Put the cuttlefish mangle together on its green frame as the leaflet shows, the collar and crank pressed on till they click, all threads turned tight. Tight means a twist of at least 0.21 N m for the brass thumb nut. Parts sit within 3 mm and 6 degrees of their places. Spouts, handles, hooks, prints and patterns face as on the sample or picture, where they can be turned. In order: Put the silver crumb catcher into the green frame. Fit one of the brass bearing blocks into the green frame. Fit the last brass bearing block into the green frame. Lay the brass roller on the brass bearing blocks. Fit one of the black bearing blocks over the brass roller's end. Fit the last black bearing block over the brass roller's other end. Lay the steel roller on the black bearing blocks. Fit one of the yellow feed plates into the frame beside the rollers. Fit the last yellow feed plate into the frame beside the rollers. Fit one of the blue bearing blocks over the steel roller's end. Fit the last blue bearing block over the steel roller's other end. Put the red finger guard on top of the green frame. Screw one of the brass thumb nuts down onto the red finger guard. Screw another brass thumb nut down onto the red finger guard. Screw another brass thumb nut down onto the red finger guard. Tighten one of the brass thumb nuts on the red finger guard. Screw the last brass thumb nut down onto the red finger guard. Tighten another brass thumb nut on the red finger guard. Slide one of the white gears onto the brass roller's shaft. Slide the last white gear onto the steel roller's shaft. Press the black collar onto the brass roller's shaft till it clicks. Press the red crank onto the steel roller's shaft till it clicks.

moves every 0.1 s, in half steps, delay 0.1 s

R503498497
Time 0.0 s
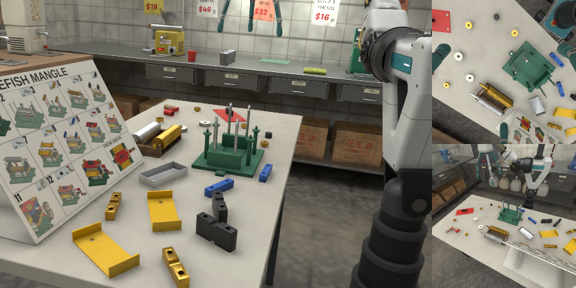C520 R523519541500600500490500400175t500404700i583548700m417548700e608457568

R503496497t500506500i495497500m505497500
R503492497t500512500i490494500m510494500
Rt500512500i490494500m510494500
Rt500511500i491495500m509495500
Rt500511500i490495500m510495500
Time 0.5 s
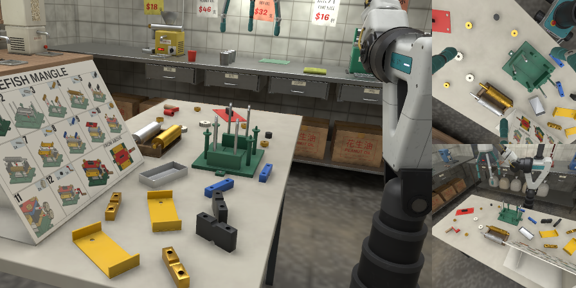C520 R523519541500600500490500400154t500417700i572542700m428542700e608457568

Rt500511500i491495500m509495500
Rt500511500i491495500m509495500
Rt500511500i491494500m509494500
Rt500511500i491494500m509494500
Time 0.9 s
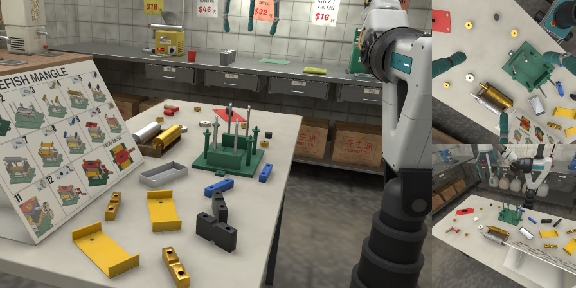C520 R523519541500600500490500400125t500432700i560535700m440535700e608457568

Rt500511500i490494500m510494500
R504496496t500511500i490495500m510495500
Rt500511500i490495500m510495500
R503494494t500512500i490494500m510494500
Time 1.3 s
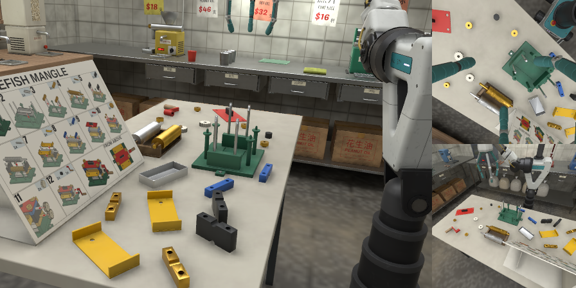C520 R523519541500600500490500400096t500447700i548528700m452528700e608457568

Rt500512500i490494500m510494500
Rt500512500i490494500m510494500
R503498497t500512500i489494500m511494500
Rt500512500i489494500m511494500
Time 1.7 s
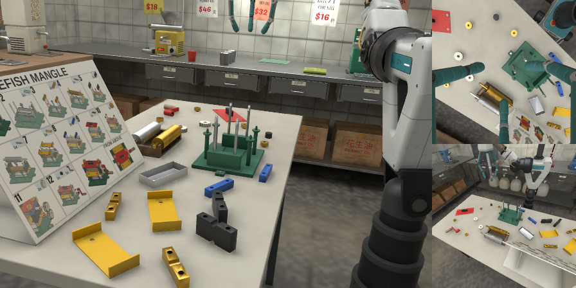C520 R523518541500600500490500400065t500463700i535520700m465520700e608457568

Rt500512500i489494500m511494500
R501500499t500506500i495497500m505497500
Rt500503500i495497500m505497500e500496508
Rt500505499i495497499m505497499e500490508
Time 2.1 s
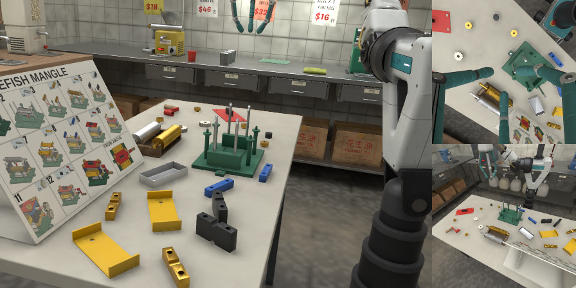C520 R523518541500600500490500400040t500476700i524514700m476514700e608457568

Rt500512497i486492496m514492496e502484510
Rt500502499i496498499m504498499e500482511
Rt500495501i503502501m497502501e500478511
R501500496e499474513
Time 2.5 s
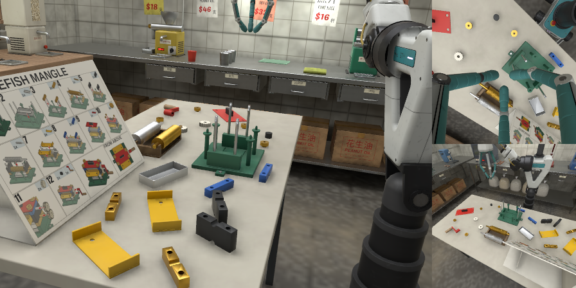C520 R523518541500600500490500400022t500482698i515509698m485509698e608452569

Re499472513
Re499470513
Re499470513
Re498470514
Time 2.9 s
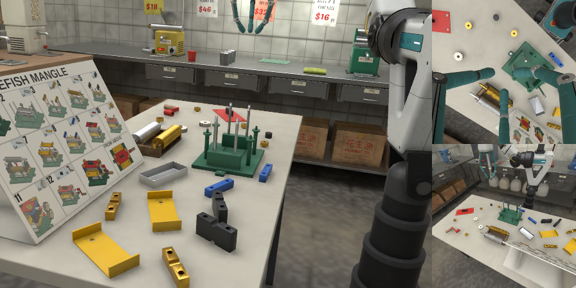C520 R523519541500600500490500400033t500477699i520512699m480512699e608446570

R503498497e498468514
Re498468514
Re498468514
Re495468514
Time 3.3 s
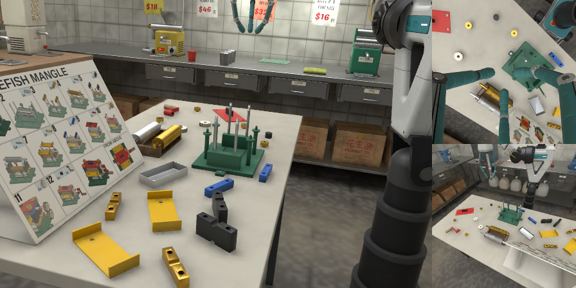C520 R523519541500600500490500400033t500477699i520512699m480512699e607439572

Re495468514
Re495468514
R503496497e495468514
Re493468513
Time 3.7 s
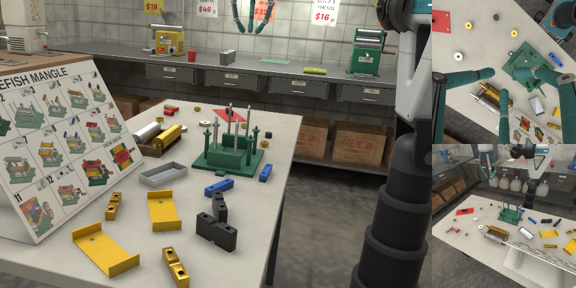C520 R523519541500600500490500400033t500477699i520512699m480512699e605432573

Re495474512
Re495480512
Re496486510
hold
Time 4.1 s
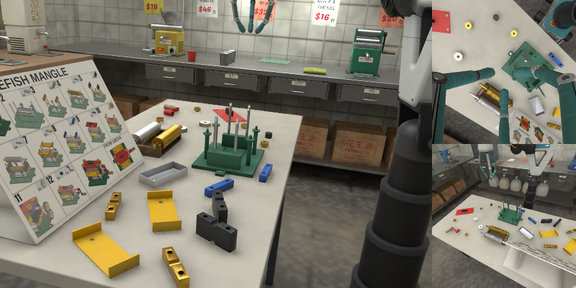C520 R523518541500600500490500400033t500477699i520512699m480512699e604427574

R503496497e502496507
hold
hold
hold
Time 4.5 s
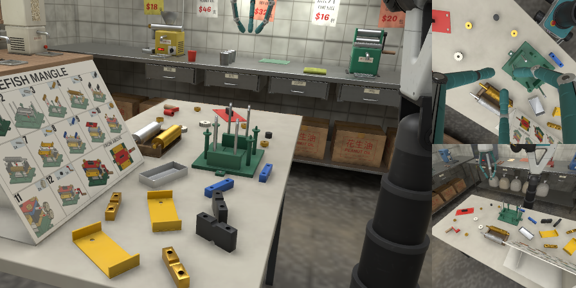C520 R523518541500600500490500400033t500477699i520512699m480512699e604426574

hold
hold
R503496503499502501500
R502498510
R502498521496504504500
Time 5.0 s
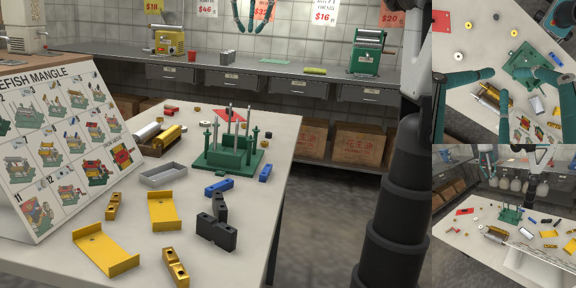C520 R523518542500600499489499401033t500477699i520512699m480512699e604426575

R504500531493506505500
R504504539492508506500
R507510548489510506500e540544534
R506514552488510508500
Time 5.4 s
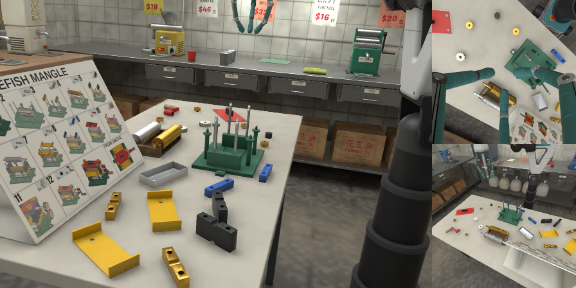C520 R523520549496600494485494401033t500477699i520512699m480512699e610432580

R508520553485512508500
R508530553483510506500
R508542553482510508500
R506554546479508508500
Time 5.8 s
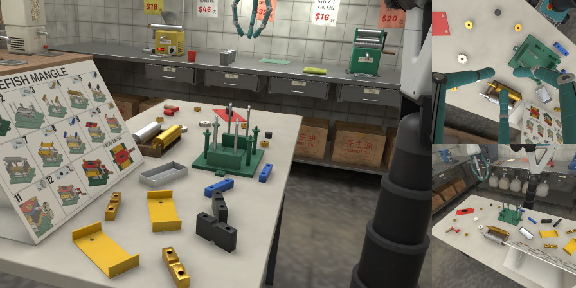C520 R524525558491598484479482404033t500477699i520512699m480512699e618444587

R504564537476506508500e531612540
R498574523475502507500e521620536
R490586507475500507500e507628531
R481594488475496504500e492632526
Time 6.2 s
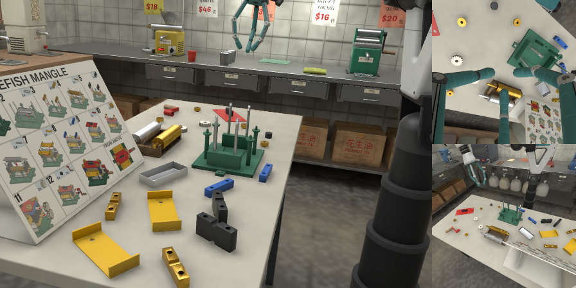C520 R523538563486594468478466409033t500477699i520512699m480512699e622465594

R473600467475490504500e474634519
R463604446475486504500e459636511
R453604424476480505500e442630501
R445598403479476505500e426618492
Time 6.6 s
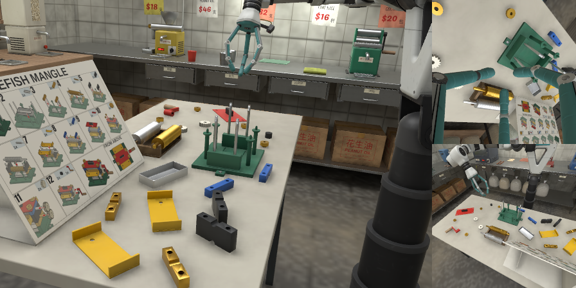C520 R517556554487587452486451414033t500477699i520512699m480512699e616490596

R439588383482470505500e406610481
R434578368485468505500e393596472
R431566357489464506500e380582462
R428552351495462506500e371562454
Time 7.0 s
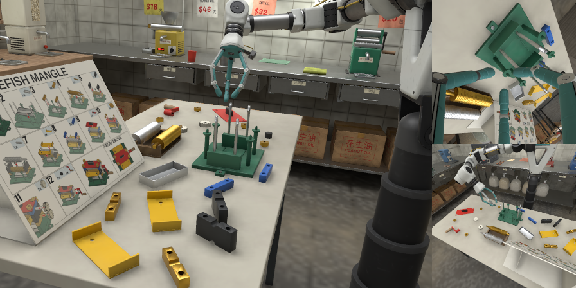C520 R506571531496581441504441419033t500477699i520512699m480512699e597508591

R428538349499460507500e363544444
R429526350506460508500i502501501e362524437
R432514358510460510500e366504433
R437502368517460511500e370486429
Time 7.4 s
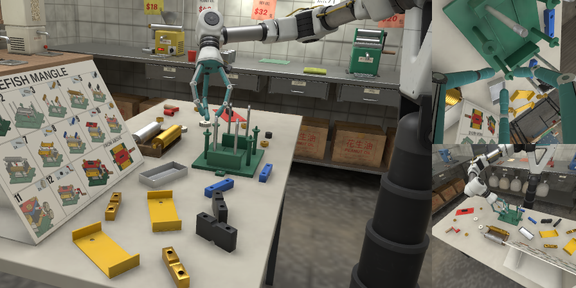C520 R494578505508582443527443422034t500477699i520512700m480512699e571514580

R440494379520462511500e372468423
R445488392523464513500e382456421
R450484404527466515500e394446421
R453480418529466516500e403438419
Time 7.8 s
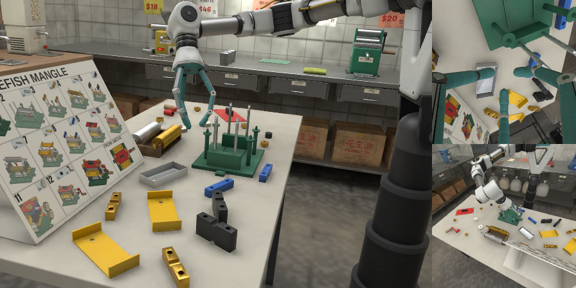C520 R484577486513589457549456424034t500477699i521512700m480512699e549507565

R453476430529470516500e416436420
R455474442529472516500e429432423
R459472453529476516500e441432429
R460470463529478516500e451436433
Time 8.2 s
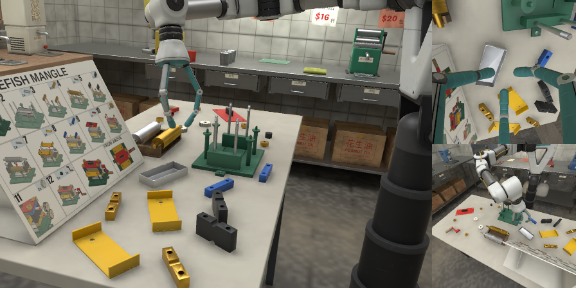C520 R475574476511597476566475429034t500477699i521512700m480512699e535495551

R464470472527482515500e459444438
R468470479525484515500e470446447
R473472485522486512500e477454454
R477474490517490511500e479460461
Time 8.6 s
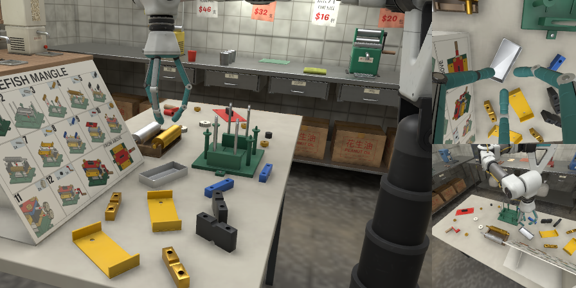C520 R468569473504600492574492434034t500477699i521512700m480512699e528485540

R484480491514492508500e488470469
R488486492510496507500
R494490495
hold
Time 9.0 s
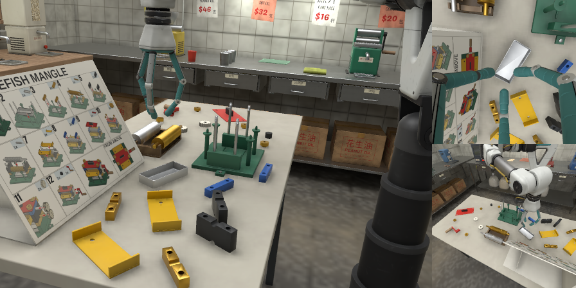C520 R465566472500600499577500436034t500477699i521512700m480512699e527480536

hold
hold
R503488497
R503484497
R503512500
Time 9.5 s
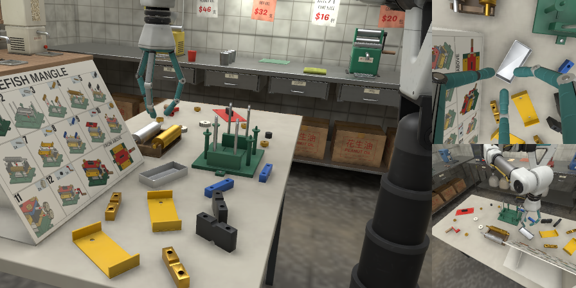C520 R465566472500600499577500436034t500477699i521512700m480512699e527480536

R503554500503498500500
R501598501
R501618499
R503614500
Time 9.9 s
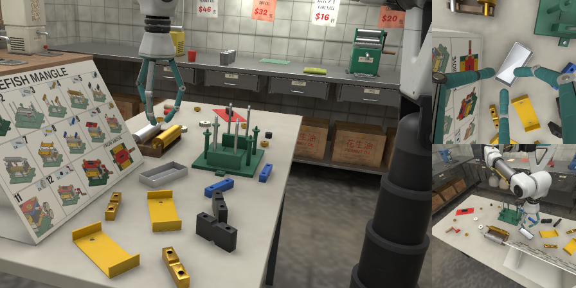C520 R465576473500600501577500437034t500477699i521512700m480512699e526487534

R504596498
R503568500
R501544499
R501522499
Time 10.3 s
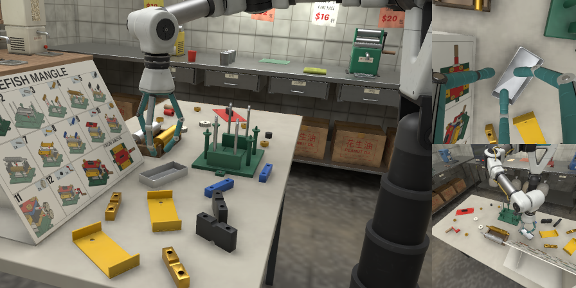C520 R465593473500600501577500437034t500477699i521512700m480512699e526495532

hold
hold
hold
R503506494
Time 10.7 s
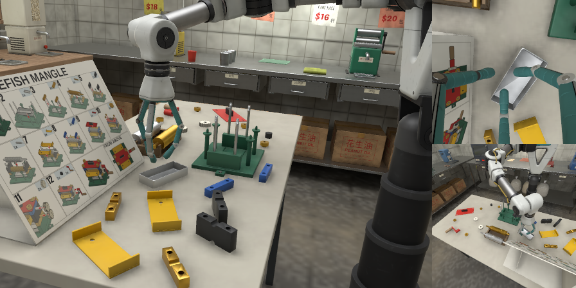C520 R465595473500600501577500437034t500477699i521512700m480512699e526495532

R505514491
R507526490
R505534491
R504534493
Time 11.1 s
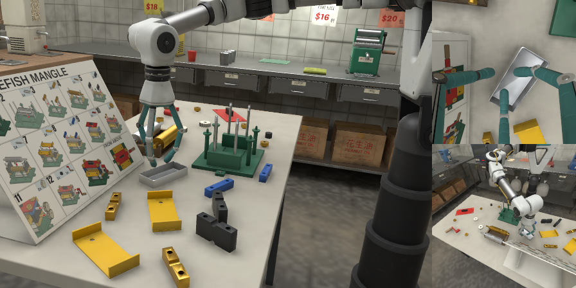C520 R465599472500600501577500437034t500477699i521512700m480512699e526498531

R503526494
R503514497
hold
hold
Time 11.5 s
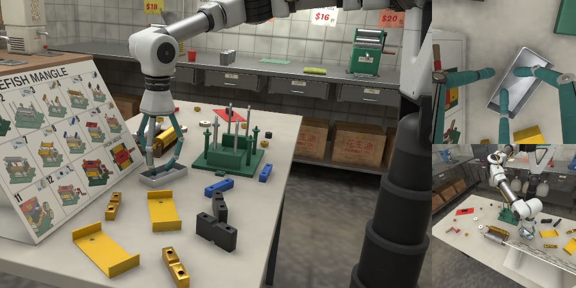C520 R466603472500600501577500437034t500477699i521512700m480512699e526500530

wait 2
R503500497t500505500i495497500m504497500
R501502499
Rt500505500i495497500
Rt500505500i495497500m504498500
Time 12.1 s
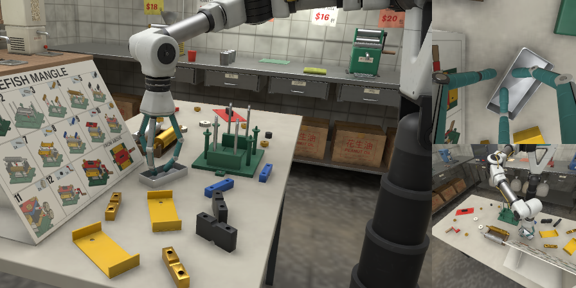C520 R466604472500600501577500437025t500482699i516509700m484509699e526500530

Rt500505500i495497500m504498500
Rt500505500i495497500m504498500
Rt500505500i495497500m504498500
Rt500505500i495497500m504498500
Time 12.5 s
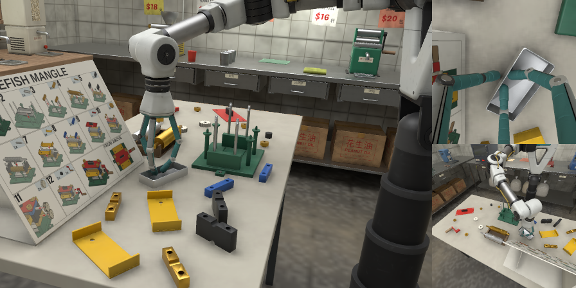C520 R466604472500600501577500437012t500488699i510506700m488507699e526500530

Rt500505500i495497500m504498500
Rt500501500i495497499m504498500
Ri500499499m504497500
R503498497m504497500
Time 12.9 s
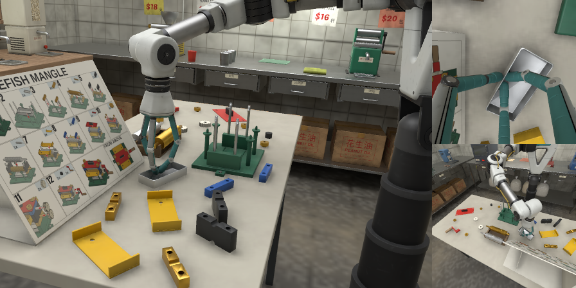C520 R466604472500600501577500437004t500491700i506504700m493505700e526500530

Rm504497500
R503496497t500506498i494496498m505496498
R501488499t500516494i481489492m517489491
R501476499t500525489i470483484m529483483
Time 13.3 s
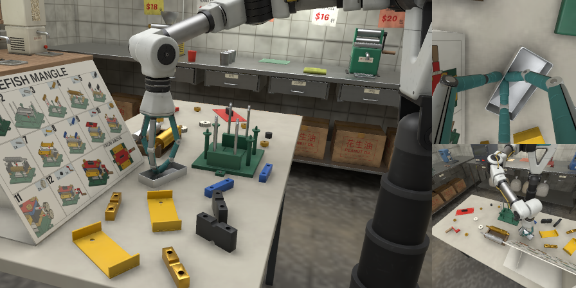C520 R466604472500600501577500437001t500491700i506503699m495503700e526500530

R501454499t500527487i468481481m532481480
R504432498i468481481
R510406504500498500500
R522386512500492500500t500525489e510432539
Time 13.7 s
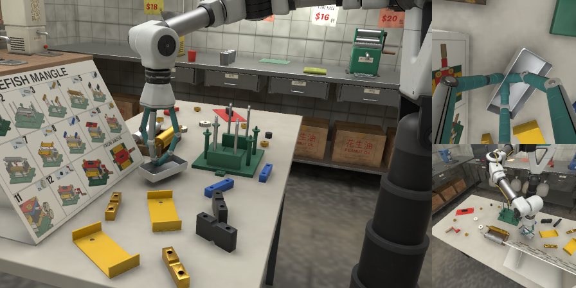C520 R466595472500600501577500437000t500494698i504504699m497504699e526494533

R539378528500486500500
R555380543499480499500
R573394559500474497500
R588412570500472497500
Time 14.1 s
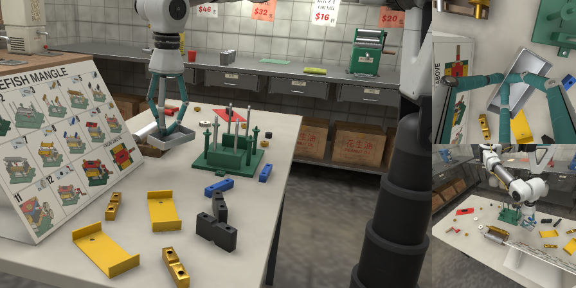C520 R473574478499600500583501444000t500494698i504504699m497504699e531481546

R599440578501472499500
R607464585501472499500
R607484585501472499500
R602494581500474497500
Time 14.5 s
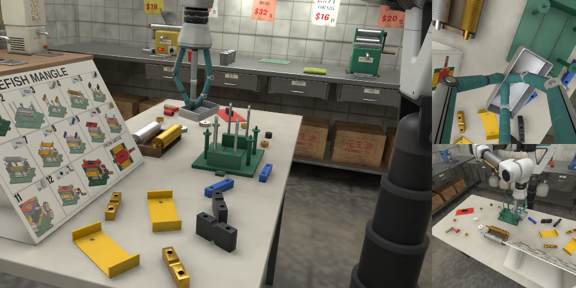C520 R490564493499600500591501460000t500494698i504504699m497504699e545477565

R588498570500480497500
R571502555500484497500
R547508535501490499500
R526514516501494499500
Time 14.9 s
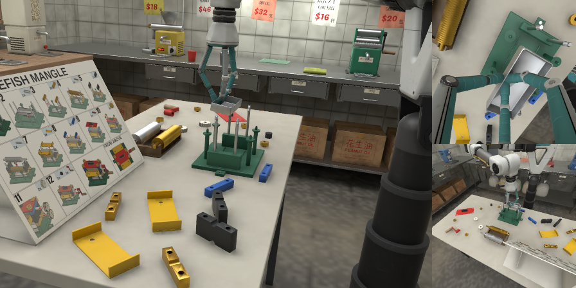C520 R505565505500600500596500471000t500494698i504504699m497504699e558478576

R510512504
hold
hold
hold
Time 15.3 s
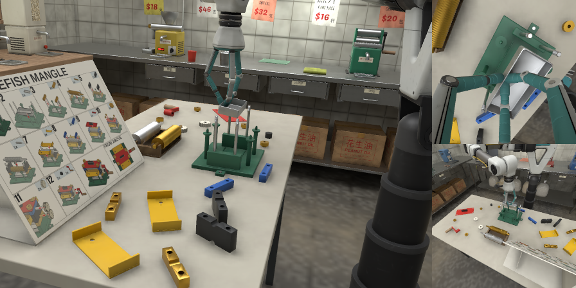C520 R507567507500600500596500473000t500494698i504504699m497504699e558479577

R500504494500500492500e491496492
R497510494499500483500
R497520494499502480500
R498530496499502483500
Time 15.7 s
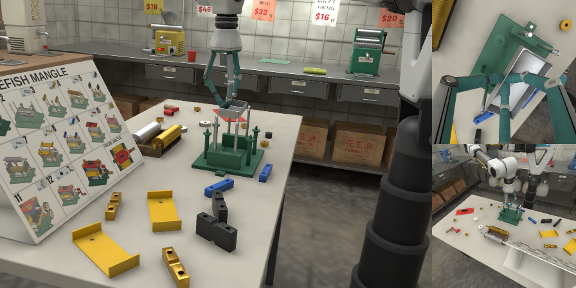C520 R507569506508600500596492473000t500494698i504504699m497504699e555479574

R503552497498502490500
R503568497498500496500
R501586499
R501594499
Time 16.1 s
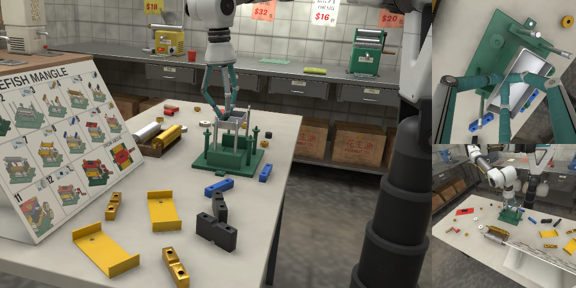C520 R507580506513599499595487472000t500494698i504504699m497504699e553484572

R503588500
R503574500
R503552497
R503534497
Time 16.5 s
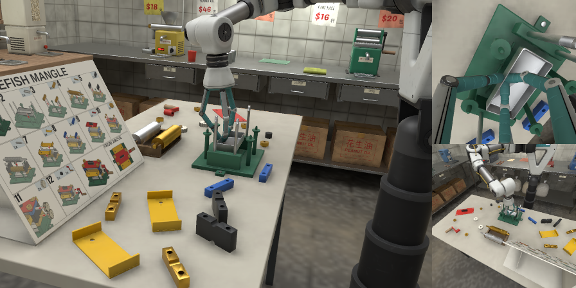C520 R507595507513599499595487472000t500494698i504504699m497504699e551491571

hold
R501504499
hold
hold
hold
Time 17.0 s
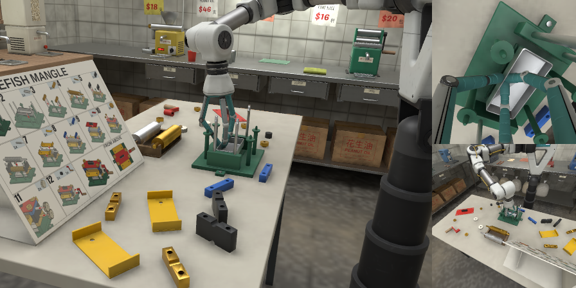C520 R507597506513599499595488472000t500494698i504504699m497504699e551492571

R503502497
R503506497
R504514498499500499500
R504518498
R504518498
